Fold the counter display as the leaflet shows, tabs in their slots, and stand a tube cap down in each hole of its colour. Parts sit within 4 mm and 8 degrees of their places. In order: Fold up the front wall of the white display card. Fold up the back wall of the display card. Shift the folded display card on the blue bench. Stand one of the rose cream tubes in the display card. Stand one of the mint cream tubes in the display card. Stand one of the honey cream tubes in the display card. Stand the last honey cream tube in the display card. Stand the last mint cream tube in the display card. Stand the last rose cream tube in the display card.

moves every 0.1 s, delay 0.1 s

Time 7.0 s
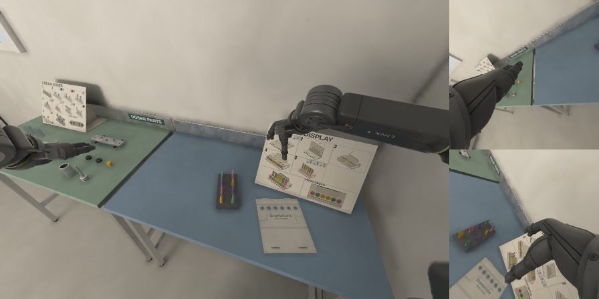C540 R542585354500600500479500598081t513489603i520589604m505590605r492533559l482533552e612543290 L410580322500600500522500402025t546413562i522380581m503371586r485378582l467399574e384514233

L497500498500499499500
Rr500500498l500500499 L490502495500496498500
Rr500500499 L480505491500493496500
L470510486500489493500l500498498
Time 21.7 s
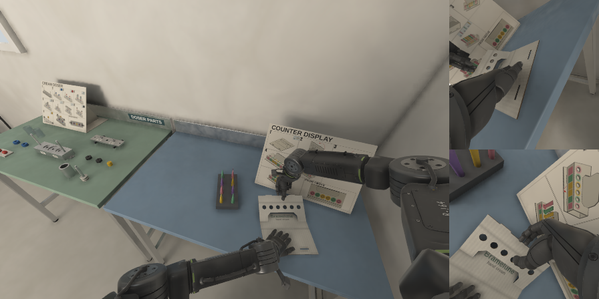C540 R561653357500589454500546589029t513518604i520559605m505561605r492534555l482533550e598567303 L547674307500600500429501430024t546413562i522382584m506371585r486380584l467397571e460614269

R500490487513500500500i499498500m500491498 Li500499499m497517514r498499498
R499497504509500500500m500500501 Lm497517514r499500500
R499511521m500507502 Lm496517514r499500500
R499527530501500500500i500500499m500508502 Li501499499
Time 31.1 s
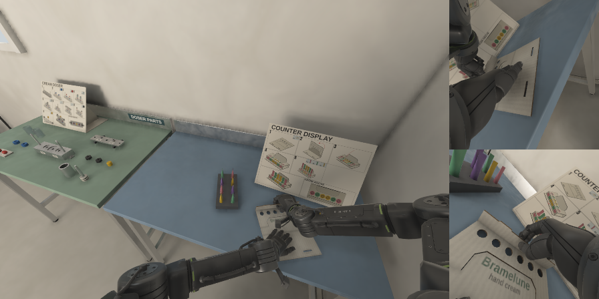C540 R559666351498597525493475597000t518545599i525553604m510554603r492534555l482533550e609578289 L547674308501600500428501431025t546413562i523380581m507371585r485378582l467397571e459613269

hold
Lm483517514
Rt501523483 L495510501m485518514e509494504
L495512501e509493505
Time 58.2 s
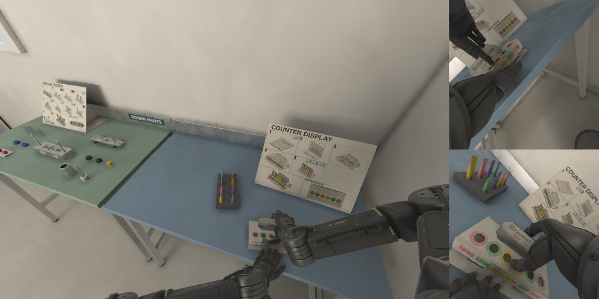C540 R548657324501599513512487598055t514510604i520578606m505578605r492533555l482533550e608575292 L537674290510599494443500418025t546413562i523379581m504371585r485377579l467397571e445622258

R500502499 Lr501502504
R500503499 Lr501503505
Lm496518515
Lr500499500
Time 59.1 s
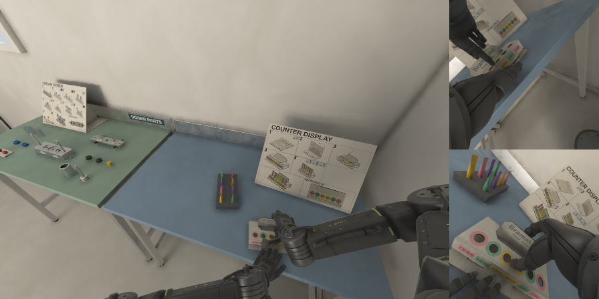C540 R548658324501599513512487598054t514512605i520578606m505578605r492533555l482533550e607575292 L537674290510599493443500418025t546413562i523379581m504371585r485377581l467397571e445622258

R499502499
R499503499t499498498 Lr500501500
R499503498t499500498 Lr500501501
R499504498t500502498 Lm497518516
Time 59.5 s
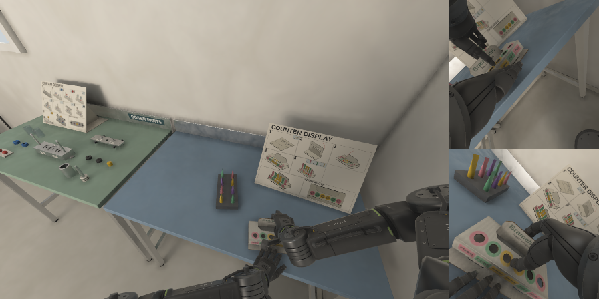C540 R548658324501599513511487599053t514512605i520577606m505578605r492533555l482533550e607576292 L537674290510599493443500418025t546413562i523379581m504371585r485378581l467397571e445622258

R499504499t500499499 Lr500502502
R499505499t500498501 Lm497519516r500501502
R500506499t500497502
R500505499t500497503 Lr500502502
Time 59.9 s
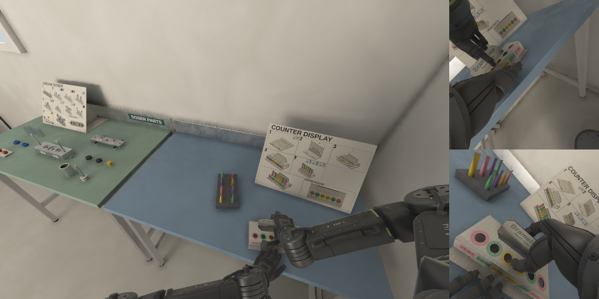C540 R548660324501599513511487599053t513512603i520577606m505578605r492533555l482533550e607576293 L537674290510599493443500418025t546413562i523379581m504371585r485378581l467397571e445622258

R500506499 Lr501503503
hold
R501505500t500495500 Lr500501501
R501500500t500494500
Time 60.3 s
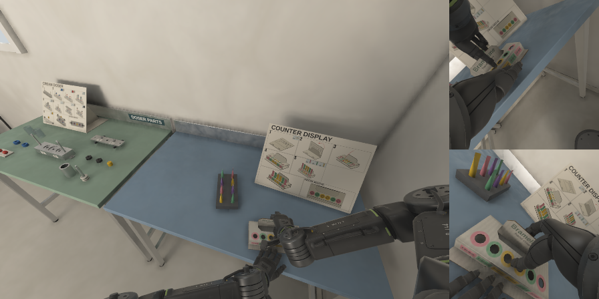C540 R547660324501599513511487599052t513512606i520577606m505578605r492533555l482533550e607576293 L537674291510599494443500418025t546413562i523379581m504371586r485378582l467397571e445622259

R501495501
R501493506
R501493511e500493503
R501495514
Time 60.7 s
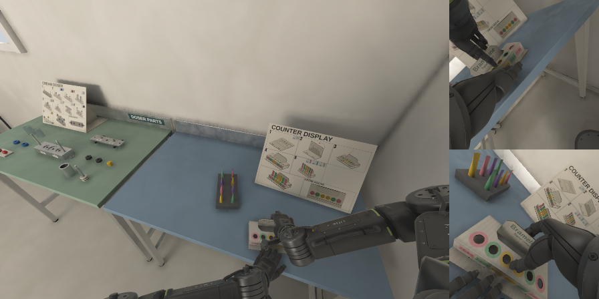C540 R548659325501599513511487599056t513507606i520575606m505577605r492533555l482533550e607576292 L537673290510599494443500418025t546413562i523379581m504371586r485378582l467397571e445622258

R501498514
R501499510
R500499507
hold
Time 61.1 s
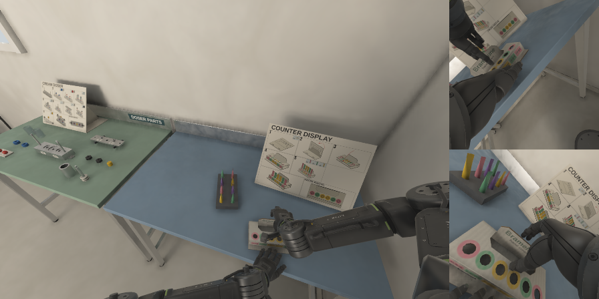C540 R548658329501599513511487599056t513507606i520574606m505577605r492533555l482533550e607574293 L537674290510599494443500418025t546413562i523379581m504371586r485378582l467397571e445622258

hold
hold
R500500500t500497499i500502499 L498506499
R500499501499500500500t500499499i500499499m500494500 L500499501
R500499502497500500500t500505499i500493499m500488500 L502492504r500502502
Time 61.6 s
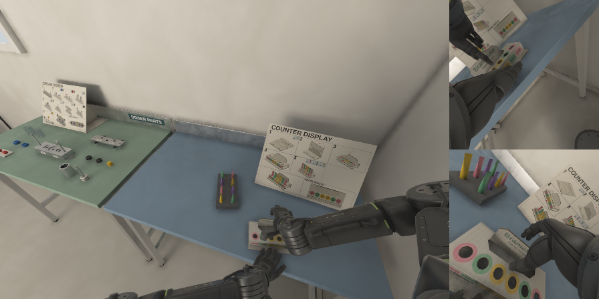C540 R548658330501599513511487599057t513506606i520574606m505577605r492533555l482533550e607574293 L537674290510599494443500418025t546413562i523379581m504371586r485378582l467397571e445622258

R500498503496500501500t500509499i500489500m500488500 L502486504r500501501
R500497503496500501500t500510500i500488500m500489500 L499483501r500499499
R499497502497500500500t500504500i500495500m500495500 L488483492m497514510r500499499
R499497501497500500500t500503500i500496500m500496500 L475483486m499509506r499498498
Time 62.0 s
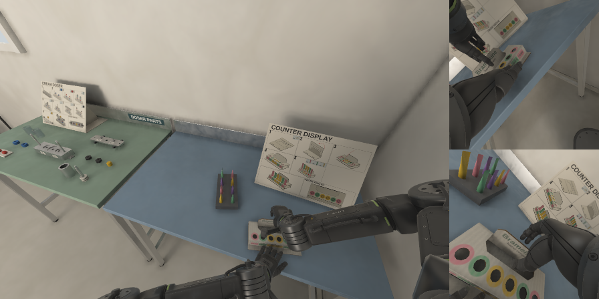C540 R548657331501600509511491599039t513513604i520565605m505564605r492533555l482533550e607573293 L537670291508599491443497418019t546413562i523379581m502382596r486381584l467397571e445621259

R499498501t500503500 L462478482m502491494r500499499e462497498
Rt499500500i500499500m500499500 L452472484m503486489
Rt500507499i500496499m500496499 L448465492m503485488
Rt500502500i500499500m501500500 L448461503500498501500
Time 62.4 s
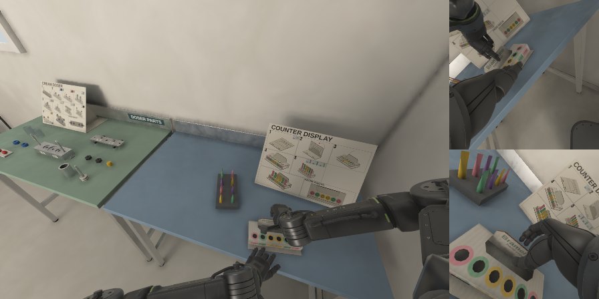C540 R548657331501600507511493599032t513516605i520561605m505561605r492533555l482533550e607572293 L527663287507599490443496418019t546413562i523379581m502382596r485378582l467397571e435620259

Rt500507499i500496499m500497499 L451463519502495501500m501493493
Rt500499500i500501500m500502500 L454469533503492502500
L458477546505489502500e474480511
Rm500502501 L463483554506487502500m500499499e482482512
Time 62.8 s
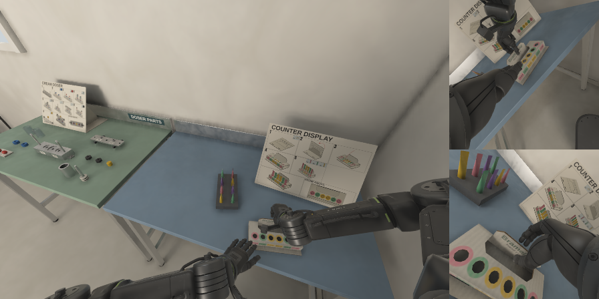C540 R549657331501600507511493599025t513521604i520558605m505559604r492533555l482533550e607572293 L511651291507599491447496415024t546413562i523379581m504372587r485378582l467397571e421615260

L466487558507485502500e488484512
L467489559507484503500e492487512
L467490559508484503500
L468490557508485503500
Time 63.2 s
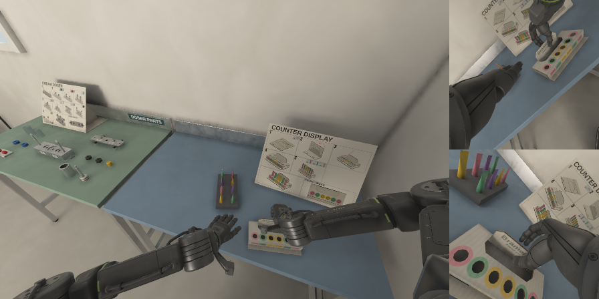C540 R549657331501600507511493599030t513518604i520560605m505561605r492533555l482533550e607572293 L499647310505600499461501408025t546413562i523379581m504371585r485378582l467397571e416610263

L472491549507487502500
L478493538505490502500
L486495523504494501500
L493497511
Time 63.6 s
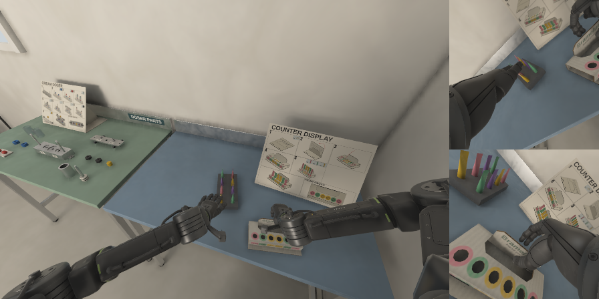C540 R549657331501600507511493599030t513518604i520560605m505561605r492533555l482533550e607572293 L490644327502600507475507403025t546413562i523379581m504371585r485378582l467397571e415607266

hold
hold
hold
Rt500502501i500499501m500497500
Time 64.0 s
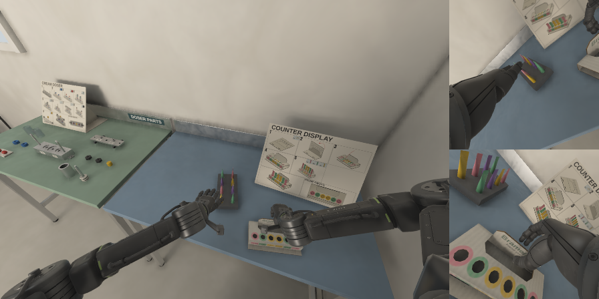C540 R549657331501600507511493599030t513518604i520560605m505561605r492533555l482533550e607572293 L488643330502600509478509403025t546413562i523379581m504371585r485378582l467397571e415606267

Rt500505501i500497501m500495500
Rt500505500i500496500m500495500
Rt500506500i500494500m500495500
Rt500506500i500494500m500495500
Ri500495500m500495500
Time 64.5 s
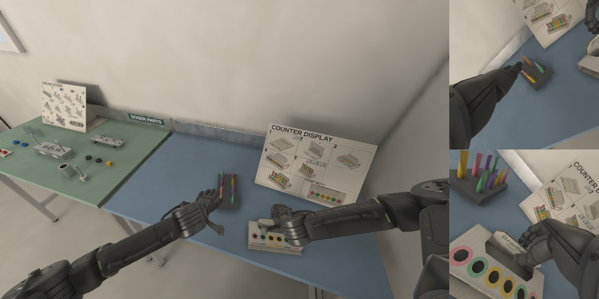C540 R549657331501600507511493599020t513523605i520556605m505555605r492533555l482533550e607572293 L488643330502600509478509403025t546413562i523379581m504371585r485378582l467397571e415607267

Rt500505500i500494500m500494500
Rt500506500i500494500m500494500
Rt500506500i500494500m500494500
Rt500506500i500493500m500494500
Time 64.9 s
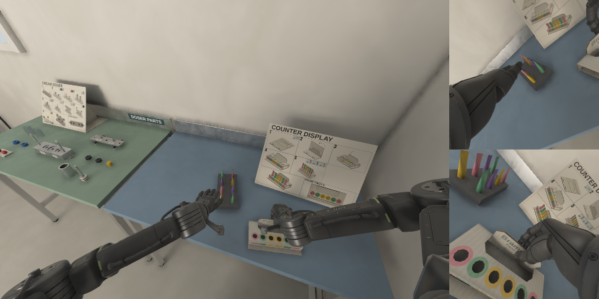C540 R549657331501600507511493599007t513529605i520549606m505549606r492533555l482533550e607572293 L488643330502600509478509403025t546413562i523379581m504371585r485378582l467397571e415607267

Rt500505499
Rt500508497i499496498m500497498
R499498499t501515493i498493496m499494495r500500498l500501498
R499490499t502522490i497490495m499491494l501500498
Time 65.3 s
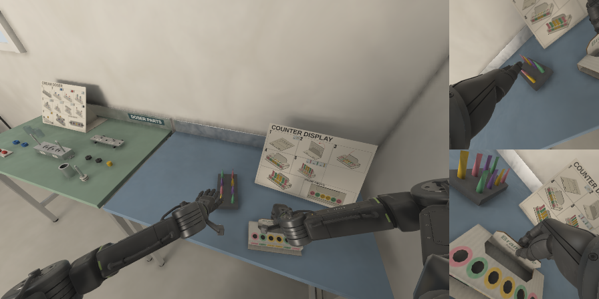C540 R549657331501600507511493599000t513532605i520545606m505545606r492533555l482533550e607572293 L488643330502600509478509403025t546413562i523379581m504371585r485378582l467397571e415607267

R500482503500498500500r500500497
R502480514500493500500t503520491l501500498
R504485528500487500500r500500498
R505491539501482500500i499489495r500500498l500500498e503484501
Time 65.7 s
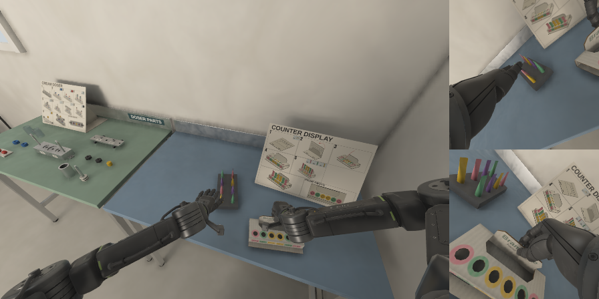C540 R549653333500600507509493599000t512534604i519545606m505545605r492533552l483533548e609570292 L488643330502600509478509403025t546413562i523379581m504371585r485378582l467397571e416607267

R505496544501480500500e499486505
R505501544501480500500r500500498l500500498
R504506540500482500500
R503511528500487500500
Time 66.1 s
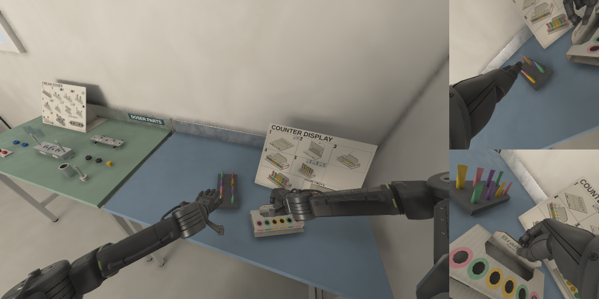C540 R551651346499600507488493599000t513534604i521544605m505545605r492533550l483533545e609566292 L488643330502600509478509403025t546413562i523379581m504371585r485378582l467397571e415607267

R502514515i497491496r499501498l500501499
R500513505
R500509500
hold
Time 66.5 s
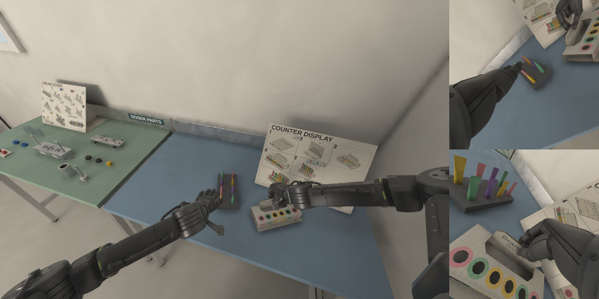C540 R552656354498600506476494597000t513534604i520545605m505545605r492534548l482534544e607567295 L488643330502600509478509403025t546413562i523379581m504371585r485378582l467397571e415607267

Rr500501499l500501499
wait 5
R499499498
hold
hold
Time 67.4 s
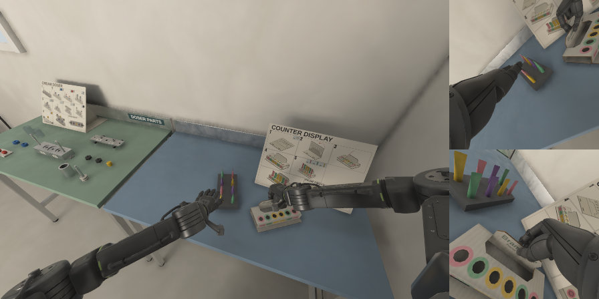C540 R552657353498600506477493597000t513534604i520545605m505545605r492535547l482535543e607567295 L488643330502600509478509403025t546413562i523379581m504371585r485378582l467397571e415607267

R499499499
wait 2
R499500499t501510496i499495498m500495498r500501500
R499501499t500499500i500499500m500499500r500500499
Ri500501500m500501500r500499500
R499498498t500499500i500502500m500502500r500499500
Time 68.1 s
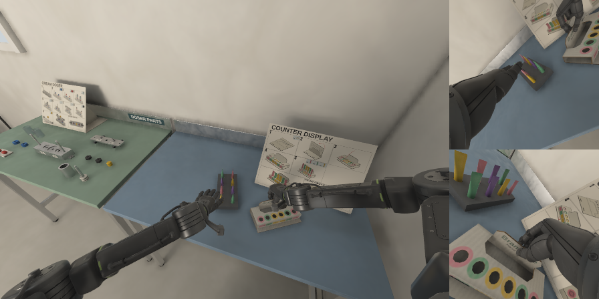C540 R551657354498600506477493597000t513533604i520545606m505545605r492535547l482535543e606568295 L488643330502600509478509403025t546413562i523379581m504371585r485378582l467397571e415607267

R499488498t500499500i500503500m500503500
R499475499500499500500t500498500i500503500m500503500
R499461500498498499500t500492500i500508500m500508500r500500503l500499503
R498453500495495499500t500490500i500510500m500509500r500499503
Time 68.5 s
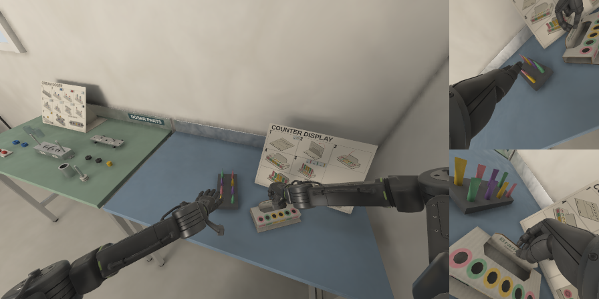C540 R551653353498600506476493597005t512531604i520548605m505548605r492534547l482535543e607566294 L488643330502600509478509403025t546413562i523379581m504371585r485378582l467397571e415607267

R493459501495486498500i500508500m500508500r500500506l500499505
R488470502495477498500t500495500r500500504
R485482503497470499500r500500503e496486506
R484489504498467499500r500500502l500500501e494493507
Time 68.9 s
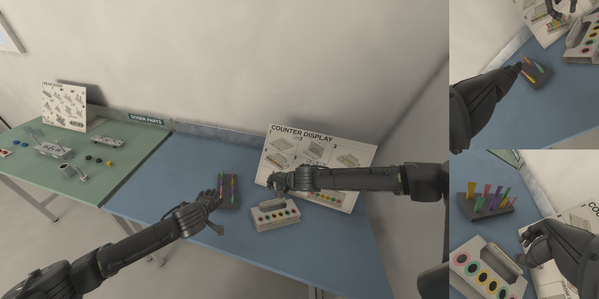C540 R549641354500600501460499592023t512522604i520557605m505557605r492534553l482534548e610558293 L488643330502600509478509403025t546413562i523379581m504371585r485378582l467397571e415607267

R484493504500465500500r500500502l500500501e492495510
R484494504500465500500m501500500e490498511
R484496504501465500500l501499502e488501513
R483496504501466501500l501499501 Le500497502
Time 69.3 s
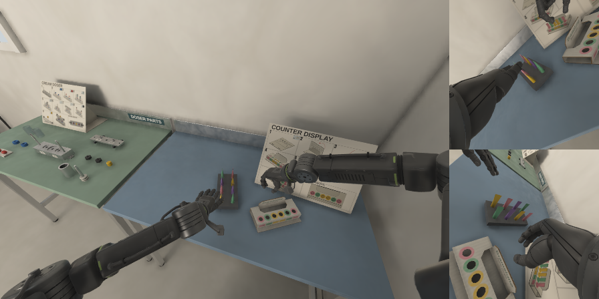C540 R545638356501600499429501570023t512521604i520557605m505557605r492534555l481534549e608555296 L488643330502600509478509403025t546413562i523379581m504371586r485378582l467397571e415606267

R482497504501465501500
R480498504500465501500
R478501504500465501500
R475504505500467501500
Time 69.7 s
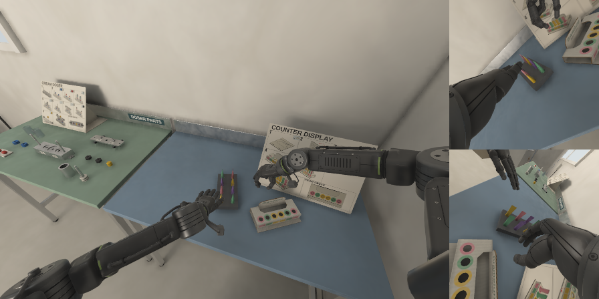C540 R539638358501600500407501538023t512521604i520557605m506557605r492534555l482533550e603559300 L488643330502600509478509403025t546413562i523379581m504371586r485378582l467397571e415606267

R472510505500475501500
R473514505501485501500
R480512503
hold
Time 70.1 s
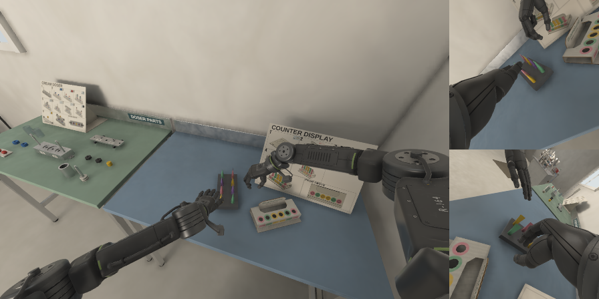C540 R531642360500600500401500512023t512521604i520557605m506557605r492534555l482533550e595566305 L488643330502600509478509403025t546413562i523379581m504371586r485378582l467397571e415606267

hold
hold
hold
R499499499
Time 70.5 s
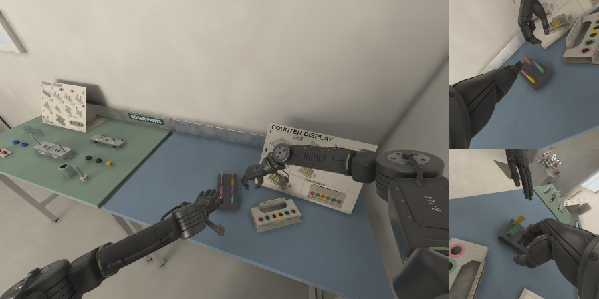C540 R529643360500600500401500511023t512521604i520557605m506557605r492534555l482533550e593567307 L488643330502600509478509403025t546413562i523379581m504371586r485378582l467397571e415606267

B502504502
B509514509
B517528518
B523537524
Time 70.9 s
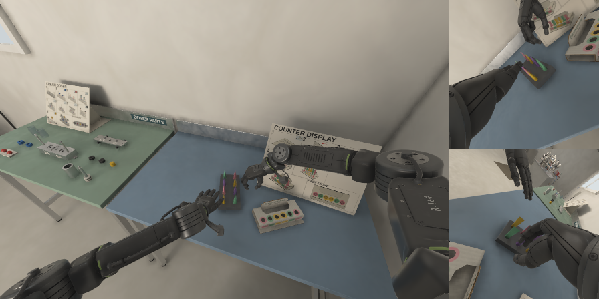C540 R528643361499600500401499511023t512521604i520557605m506557605r492534555l482533550e592567307 L487643331501600509477509403025t546413562i523379581m504371586r485378582l467397571e414606268

B524538524
B519530519
R504498497500500500500 B510516510
hold
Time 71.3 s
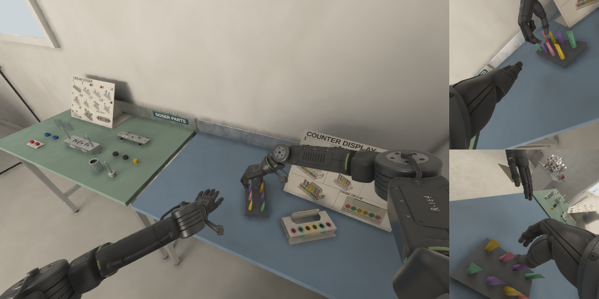C541 R531643359501600500401501511024t512521604i520557605m506557605r492534555l482533550e598567304 L490644329503600508478509403025t546413562i523379581m504371586r485378582l467397571e420606265

hold
hold
R497501501
hold
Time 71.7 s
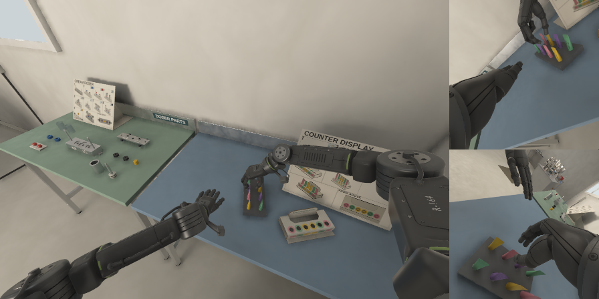C540 R528643360499600500401499511024t512521604i520557605m506557605r492534555l482533550e591567308 L488643330501600509478509403025t546413562i523379581m504371586r485378582l467397571e413606268

hold
hold
hold
hold
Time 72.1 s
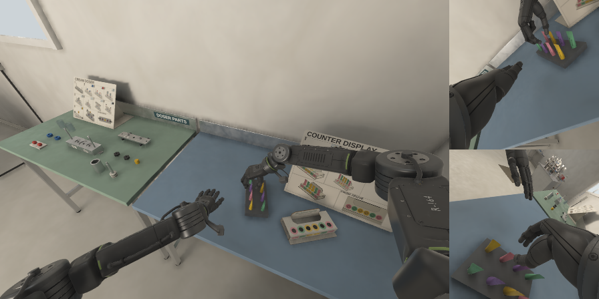C540 R529643360500600500401500511024t512521604i520557605m506557605r492534555l482533550e593567307 L489643330502600509478509403025t546413562i523379581m504371586r485378582l467397571e416606267

hold
hold
hold
R499507499t500502500i500498500m500498500
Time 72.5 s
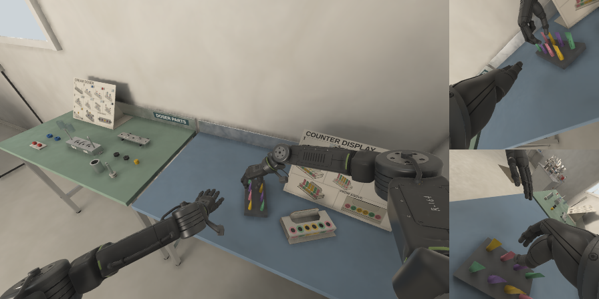C540 R529643360500600500401500511024t512521604i520557605m506557605r492534555l482533550e593567307 L488643330502600509478509403025t546413562i523379581m504371586r485378582l467397571e415606267

R500515499t500505500i500494500m500495500
R501524499
R500527499t500505500i500494500m500495500
R500526500t500504500i500494500m500495500
